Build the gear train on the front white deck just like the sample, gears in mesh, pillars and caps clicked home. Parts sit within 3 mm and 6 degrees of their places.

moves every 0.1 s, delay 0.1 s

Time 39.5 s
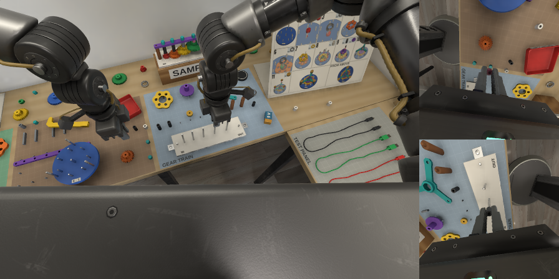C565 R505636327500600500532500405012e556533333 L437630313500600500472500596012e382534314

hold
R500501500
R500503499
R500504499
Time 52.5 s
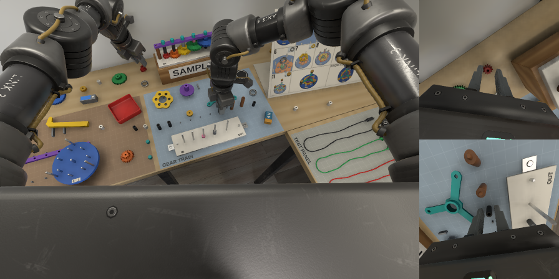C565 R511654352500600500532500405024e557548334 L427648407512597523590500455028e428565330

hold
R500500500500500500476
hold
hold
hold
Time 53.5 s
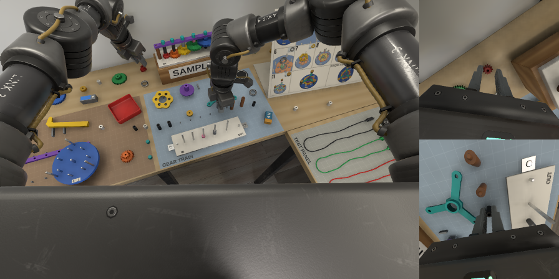C565 R511653352500600500532500405012e557547335 L427648407512597523590500455028e428565330

R500483500
R500474499
R501462497
R502453492
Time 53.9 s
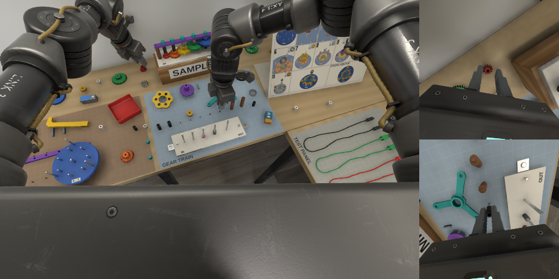C565 R511646352500600500532500405012e558543334 L427648407512597523590500455028e428565330

R505454480e513462496
R508461467e516466495
R510476458e516477496
R511489457
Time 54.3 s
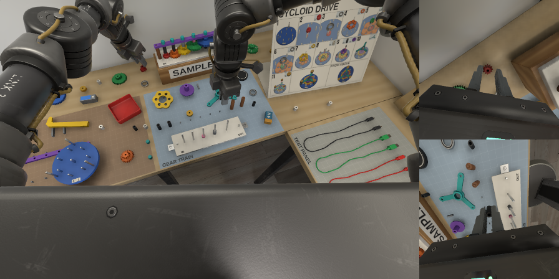C565 R513628342500600501532501405012e565527333 L427648407512597523590500455028e428565330

R509504465
R506512475
R503514486
R501511494
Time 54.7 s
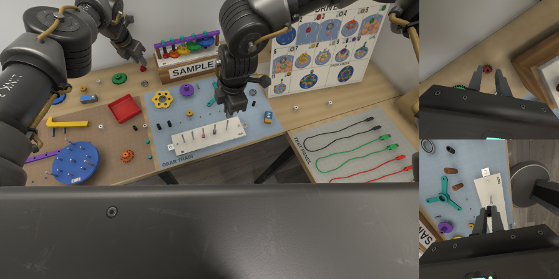C565 R516631331500600500532500405012e567529333 L427648407511597523590500455028e427565330

R500507498
R500505499
hold
hold
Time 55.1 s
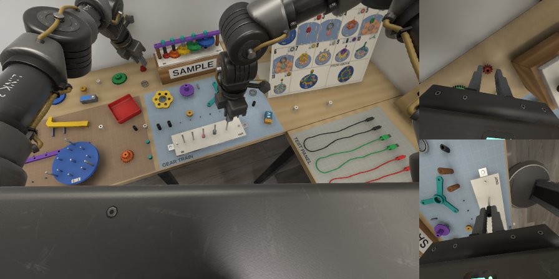C565 R516633331500600500532500405012e567531334 L427648407511597523590500455028e427565330

R500500500
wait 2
R501501500
R502503500
R502504500
R501504500
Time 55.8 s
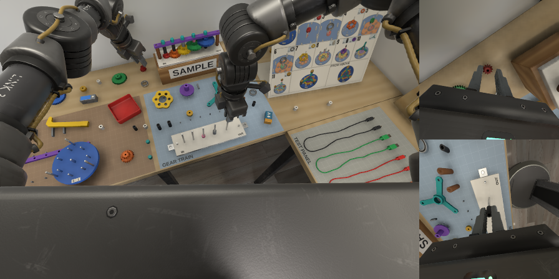C565 R516634331500600500532500405012e567531334 L427648407512597523590500455028e428565330

R500504500
R500505500
R500507500
R500510500
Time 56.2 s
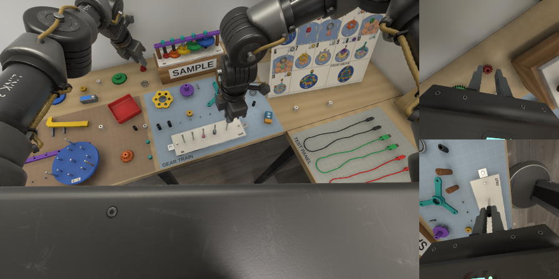C565 R516636331500600500532500405012e567532334 L427648407511597523590500455028e428565330

R500517500
R500523500 L500501500
R500528499 L500507501500499500500
R500527500 L499513501
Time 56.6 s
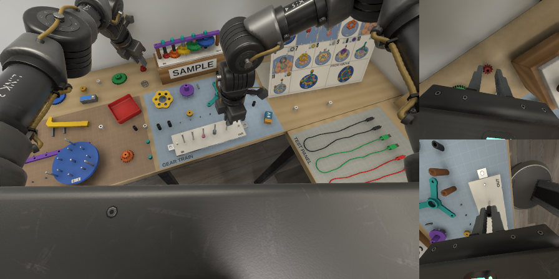C565 R516642331500600500532500405012e566537335 L427648407512597523590500455028e428565330

R500522500 L500515500
R500515500 L500512500
R500509500 L500508500
R500506500 L500505500e499503499
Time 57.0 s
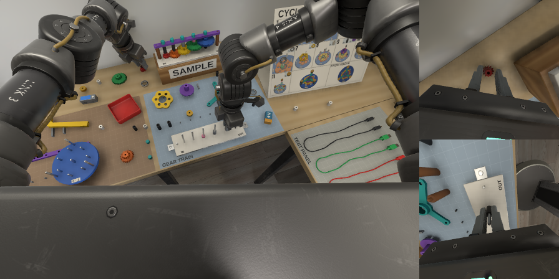C565 R516650331500600500532500405012e565545335 L427653407511597523590500456028e430569329

Le498500500
R500501500
hold
hold
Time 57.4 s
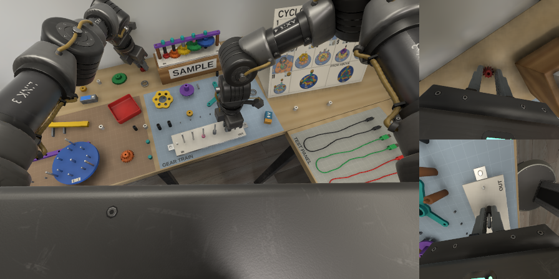C565 R516651331500600500532500405012e565545335 L427654408511597523590500456028e429569329

R500501500500500500512 L500500500500500500472
hold
hold
hold
hold
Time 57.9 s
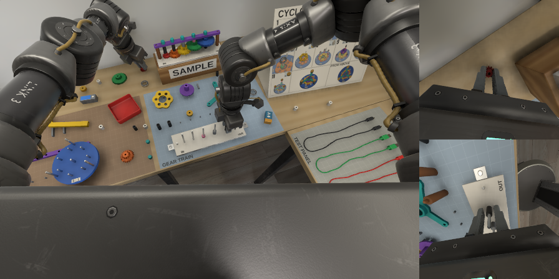C565 R516652331500600500532500405024e565546335 L427654408511597523590500456015e429569329

hold
R500498500 L500499500
R500492500 L500491500
R500483500 L500480500e488481503
R500468499 L501462498e473466504
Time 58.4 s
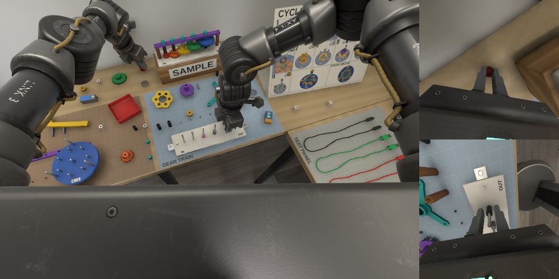C565 R516650331500600500532500405024e565545335 L427652408511597524590500456014e429569329

R502458499 L503449493499501500500e461456501
R510458499 L510447482499504500500
R520466498 L517454469499507500500
R533477497500499500500e533477494 L524466457500512500500
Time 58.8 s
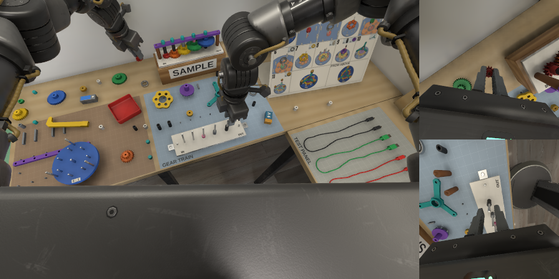C565 R520635331500600501532501405024e571532334 L431634402512597523588501453014e410551328

R544487497499497500500e541483492 L531480447500517500500
R554494497499496500500 L537493437499521499500
R558498496499496500500 L540499431498522499500
R559498496500497500500 L540500430498523499500
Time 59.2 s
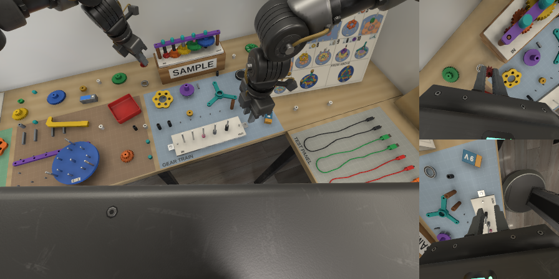C565 R538631330500600500536500407024e589527330 L443628381517597520575501433014e393548322

R559499496500496499500 L540501429499523500500
R558498496500496499500 L539502429499523500500e494500497
R555498496e556506474 L540502430499522500500e502499500
R551499496500497500500e552509473 L539502430498522500500e506500505
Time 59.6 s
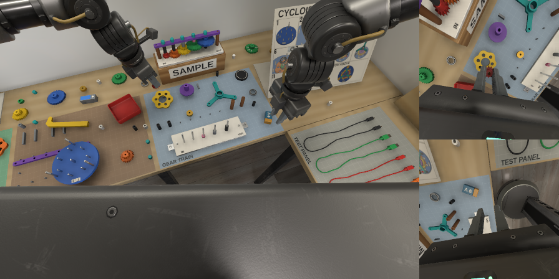C565 R559630329500600500540500409024e610527322 L458628356521597515552502415014e390549320

R544500497 L540502430498523500500e513503507
R534499498 L538501433498522500500e520504510
R522499499 L534502437498519500500e525502512
R513499499 L529504445498515500500
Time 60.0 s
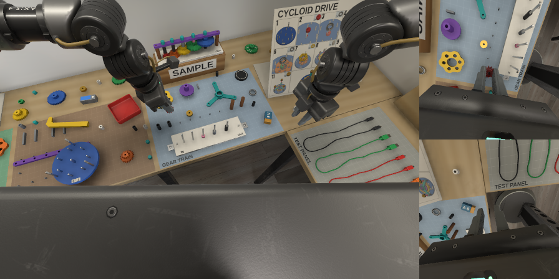C565 R573630328500600500542500409024e623529314 L471628331524597508527501404014e396550323

L523508456499510500500
R502500500 L516512470499506500500
L509513483
L503511494
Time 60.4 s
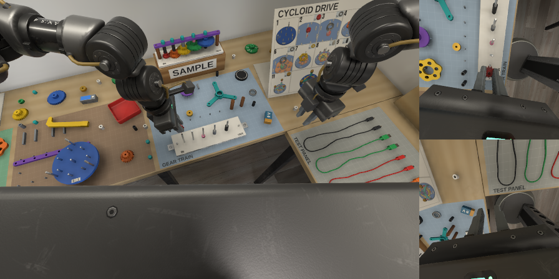C565 R575630328500600500542500409024e625529313 L478631319524597505518501402014e402552326

L501508498
L500504499
hold
L500501500
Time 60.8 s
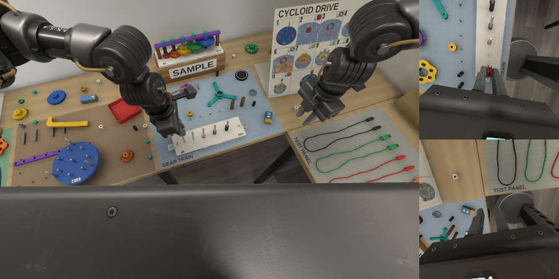C565 R575630328500600500542500409024e625529313 L479634318525597505518500402014e404554326

L500501500
hold
hold
L501501499
L501502499
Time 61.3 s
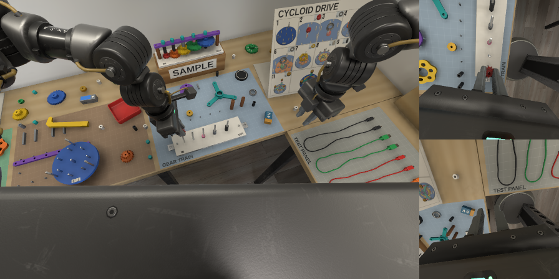C565 R575630328500600500542500409024e625529313 L479634318525597505518500402014e404555326

L501503499
L500504500
L500504500
L500505500
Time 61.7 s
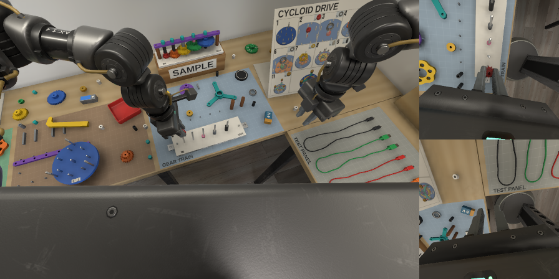C565 R575630328500600500542500409024e625529313 L479635318525597505518500402014e404556326

L500507500
L500511500
L500517500
L500523500
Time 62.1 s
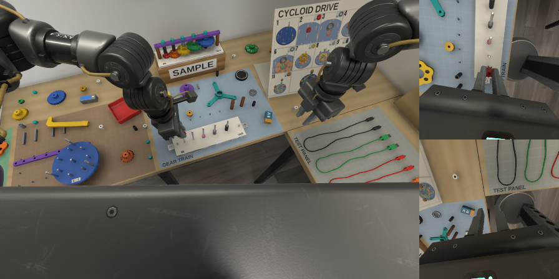C565 R575630328500600500542500409024e625529313 L479638318525597505518500402014e404559326

L500527499
L500527500
L501522500
L500516500
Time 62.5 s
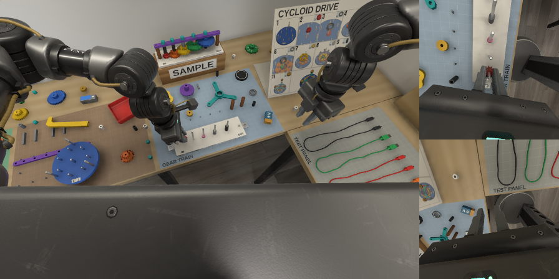C565 R575630328500600500542500409024e625529313 L479647318524597505518500402014e404566325

L501509499
L501505500
hold
L501501500
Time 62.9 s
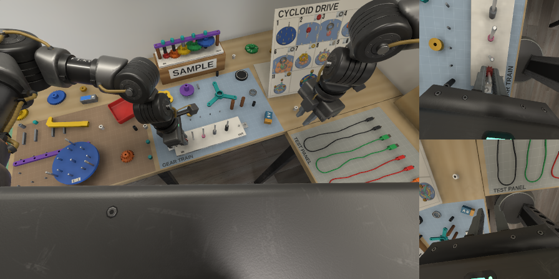C565 R575630328500600500542500409024e625529313 L479652318524597505518500402014e404570324

hold
hold
L500501499500500500526
hold
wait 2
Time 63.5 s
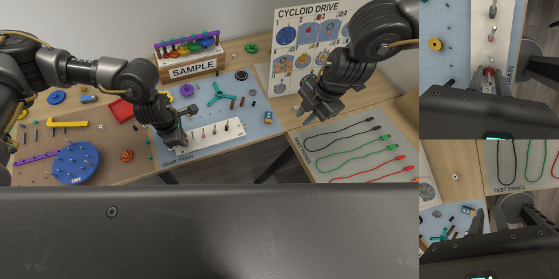C565 R575630328500600500542500409024e625529313 L479652318525597505518500402034e404570323

L500500500
hold
L500495500
L500487500
L500474500e499477506
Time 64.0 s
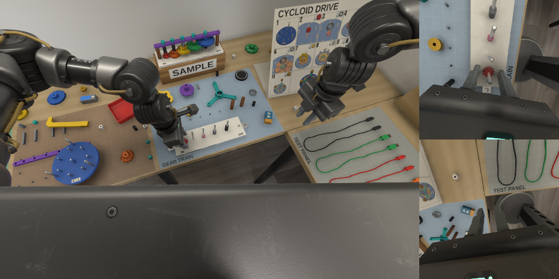C565 R575630328500600500542500409024e625529313 L479651318525597505518500402040e404570324

L500460500e501464508
L492454498
L479458495499499502500
L461472490499498504500e473459493
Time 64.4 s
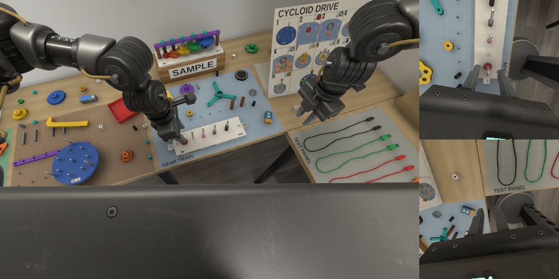C565 R574630328500600500542500409024e624529313 L476635317524597505518500402040e401555325

L449486487498496506500e468467488
L441496485498495508500
L439500484497495508500e464484480
L439502485497495509500e462483478
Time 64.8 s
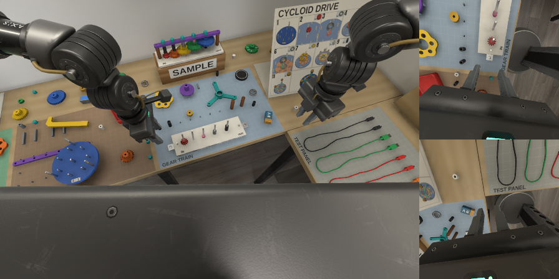C565 R575630328500600500542500409024e625529313 L459631313517599504523500403040e392547322

L439503485497495509500e464486476
L444511485497495509500e469498478
L450520487497495509500
L462532489498496507500
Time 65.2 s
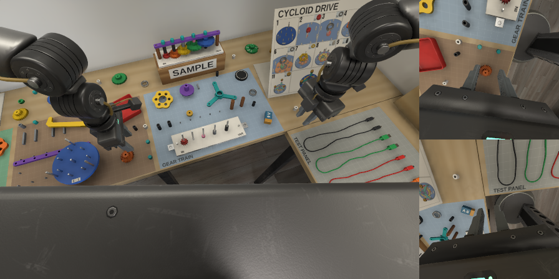C565 R575630328500600500542500409024e625530313 L435636306504600501530499405040e376544311

L476535494
L490530497500499502500
L497521500
L500512500
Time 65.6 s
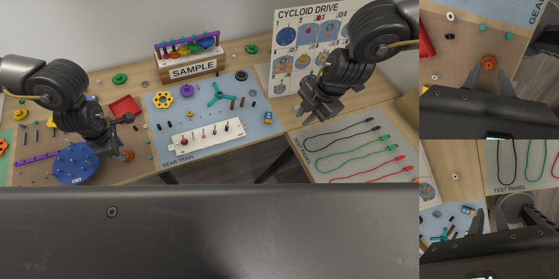C565 R575631328500600500542500409024e625530313 L429647304500600500532500405040e373553308

L500506500
L500503499
hold
hold
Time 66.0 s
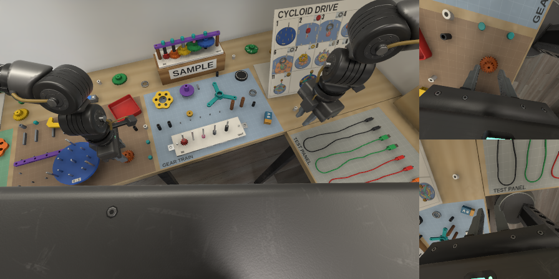C565 R575631328500600500542500409024e625530313 L429649304500600500532500405040e373555308

hold
L500507500500491500500
L500514500500483501500
L500517500500484501500
L500513500
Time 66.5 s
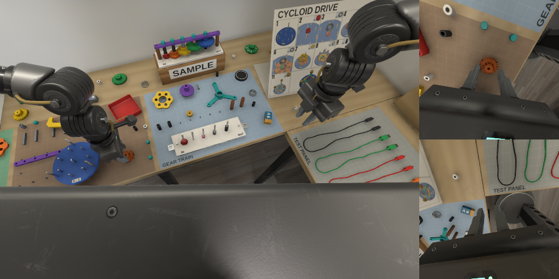C565 R575631328500600500542500409024e624530313 L428651305500600500541500409040e373557308

L500508500
L500505500
hold
hold
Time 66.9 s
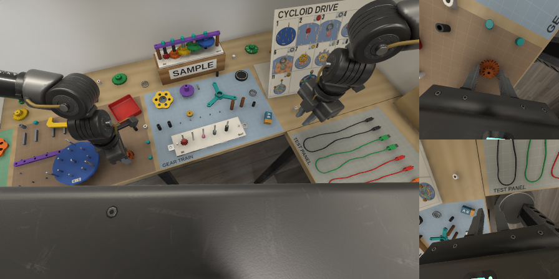C565 R575631328500600500542500409024e625530313 L428655305499600500547500412040e374560308

hold
L500500500500500500460
hold
hold
hold
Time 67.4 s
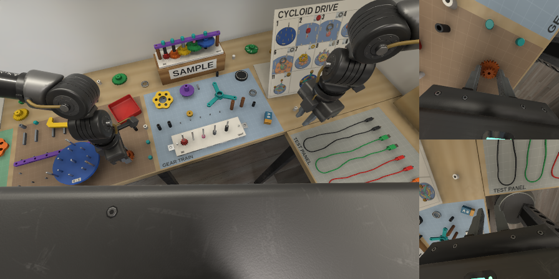C565 R575631328500600500542500409024e625530313 L428655305500600500547500412028e374560308

L500498500
L500490500
L500480500
L501464500e499470504
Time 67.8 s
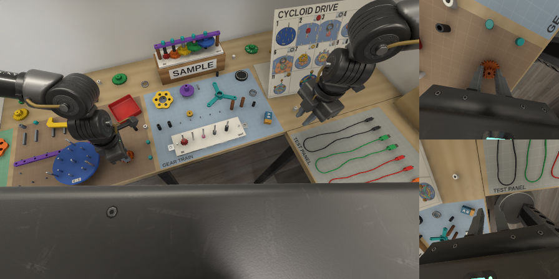C565 R575631328500600500542500409024e625530313 L429653305500600500547500412026e374557308

L504452501e504458507
L516447504500501500500e519445516
L529451508499502500500e532446522
L545466512499504500500e549461530
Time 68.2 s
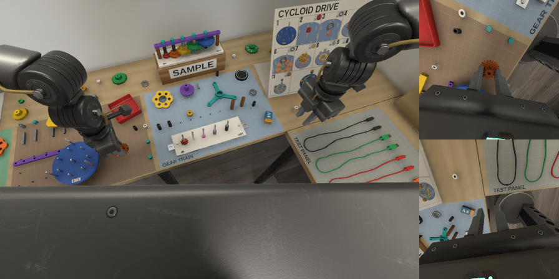C565 R575630328500600500542500409024e625529313 L432636306500600501547500412026e380539313

L555481515499505500500e558480532
L561493516500506500500e564491533
L561498516500505499500e562496527
L562500516500505499500
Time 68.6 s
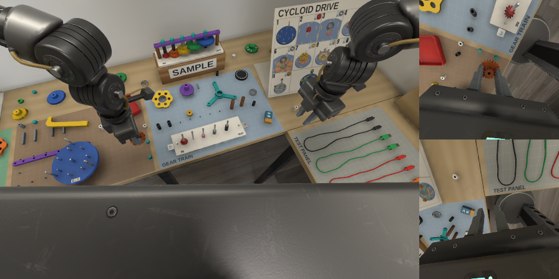C565 R575630328500600500542500409024e625529313 L449628310499600500542500409026e396533322

L561500516500505499500
L559500516500505500500
L555500515501505500500
L546505512501504499500
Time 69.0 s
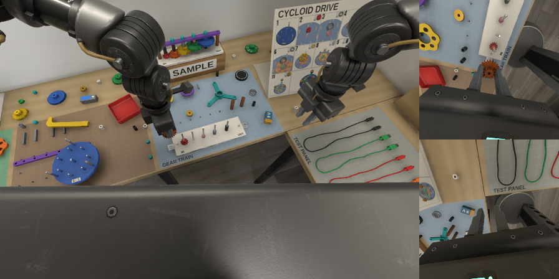C565 R575630328500600500542500409024e625529313 L472629317500600499536499407026e419534330

L534510508
L518513505500501499500
L507512502
L501509501
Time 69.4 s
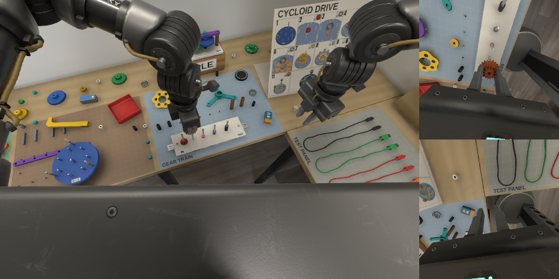C565 R575630328500600500542500409024e624529313 L486632321500600500532500405026e431537332

L500505500
hold
hold
Le501497500
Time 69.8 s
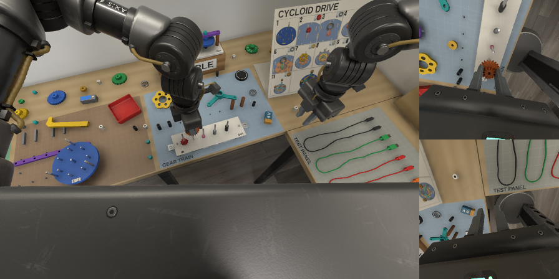C565 R575630328500600500542500409024e625529313 L486634321501600500532499405026e432539332

L500500500
hold
hold
hold
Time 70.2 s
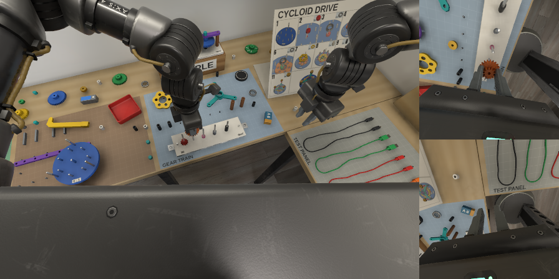C565 R575631328500600500542500409024e625530313 L486635321501600500532499405026e433539332

L500502499
L500504499
L499505499
L499504500500501500500
L500504500
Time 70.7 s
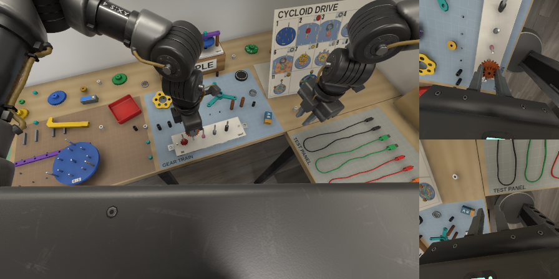C565 R575631328500600500542500409024e625530313 L486636321501600500532500405026e433540332

L500504500500502500500
L500506500500503500500
L500509500500504500500
L500516500500503500500
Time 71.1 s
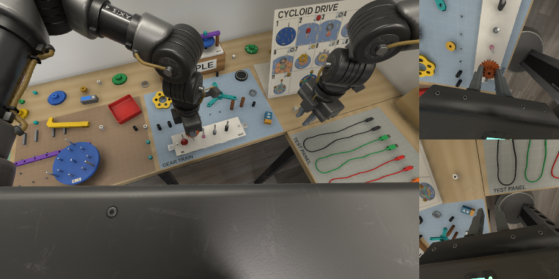C565 R575631328500600500542500409024e625530313 L486638321500600500530499405026e433541332

L500521500500502500500
L500524500
L500523500
L500519500
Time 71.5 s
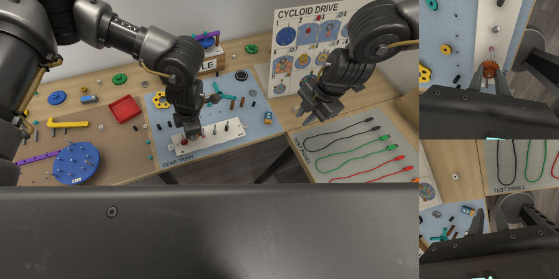C565 R575631328500600500542500409024e625530313 L486645321500600499527499404026e434547332

L500514499
L500510500
L500508500
L500507500
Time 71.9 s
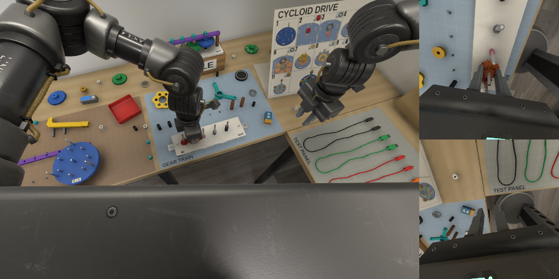C565 R575631328500600500542500409024e625530313 L486651321500600500527499404026e434552332

L500505500
L500503500
hold
hold
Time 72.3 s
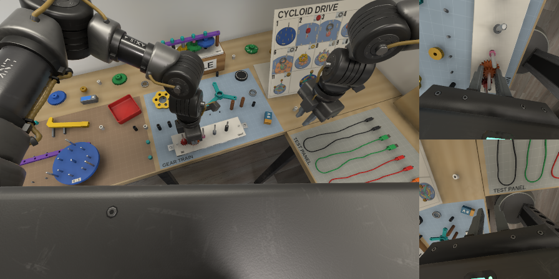C565 R575631328500600500542500409024e625530313 L486653321500600500527499404026e434554332

L500501500500501500514
Le503498500
hold
hold
L500495499
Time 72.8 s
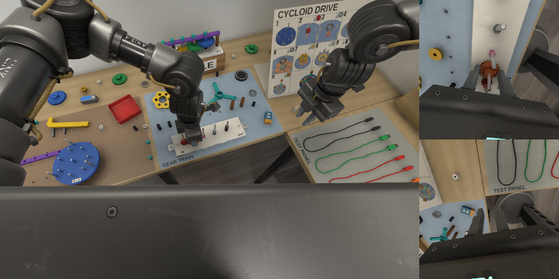C565 R575631328500600500542500409024e625530313 L486653321500600500526500403040e435553332

L500487499
L500473500
L500458500
L489452502500498500500
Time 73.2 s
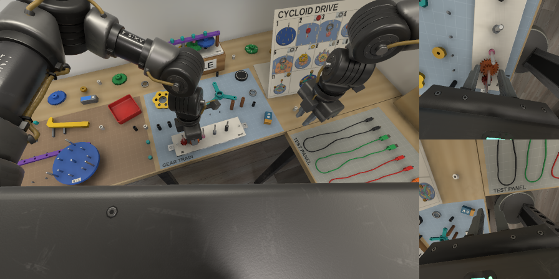C565 R575631328500600500542500409024e625530313 L486647321500600500526500403040e434547332

L470458505500496500500e465463496
L449473508500492499500e445474491
L435487511500486498500e429486486
L429496511501480498500
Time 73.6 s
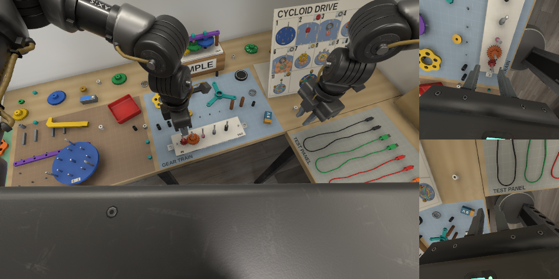C565 R574630328500600500542500409024e624529313 L474632323501600500533500405040e415535329

L428500512501475498500
L429501511502472498500
L428500512502471498500
L429500512502471498500e431501457
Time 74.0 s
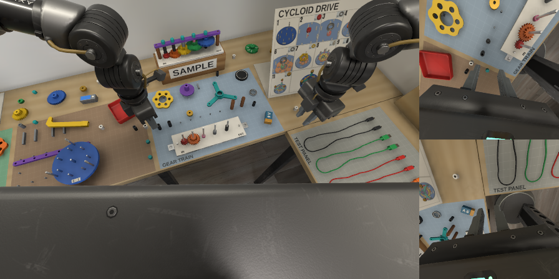C565 R575630328500600500542500409024e625529313 L451632326504600502558500418040e394536321

L428500513503471498500e439500454
L428500513503471498500
L429500513503471499500
L428500512503471499500
